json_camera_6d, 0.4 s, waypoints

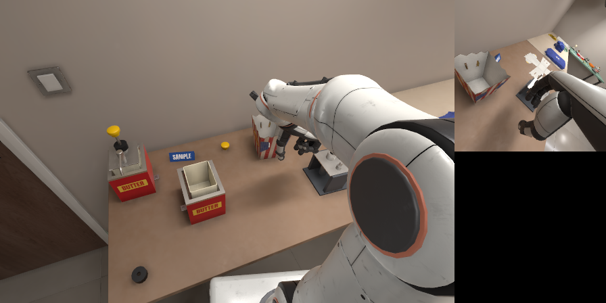R 221 0 771, -2 69 73, 88 -33 34, 55, tips 21 26 176, 34 103 178, 9 101 178, -14 57 92, -30 55 83. Base. Head -4 47. Camera 1565, 0 -68 -73
{"arm": {"position": [0.221, 0.000, 0.771], "rotation": [-0.470, -0.648, 0.599, 0.883, -0.329, 0.335], "gripper": 0.055, "thumb": [0.021, 0.026, 0.176], "index": [0.034, 0.103, 0.178], "middle": [0.009, 0.101, 0.178], "ring": [-0.014, 0.057, 0.092], "little": [-0.030, 0.055, 0.083]}, "base": [0.000, 0.000, 0.000], "head": [-0.071, 0.821]}

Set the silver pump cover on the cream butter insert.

{"arm": {"position": [0.372, -0.024, 0.803], "rotation": [-0.521, -0.629, 0.577, 0.854, -0.378, 0.359], "gripper": 0.053, "thumb": [0.021, 0.030, 0.176], "index": [0.034, 0.103, 0.178], "middle": [0.009, 0.103, 0.178], "ring": [-0.014, 0.057, 0.093], "little": [-0.029, 0.055, 0.084]}, "base": [0.000, 0.000, 0.000], "head": [-0.071, 0.821]}
